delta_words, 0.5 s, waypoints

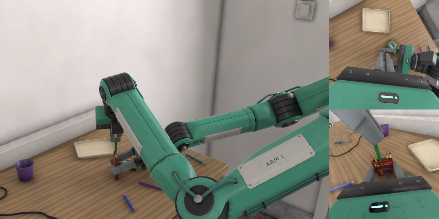R -125 612 1003, -89 41 -18, -20 0 98, 49. L -122 517 1003, -9 88 46, 98 0 19, 6. Camera 1448, 2 39 92, 100 -4 0

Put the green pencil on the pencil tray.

R right 0 close 4 L left 2 up 57 away 4 tipnear 1 cw 2 tipleft 1 close 1
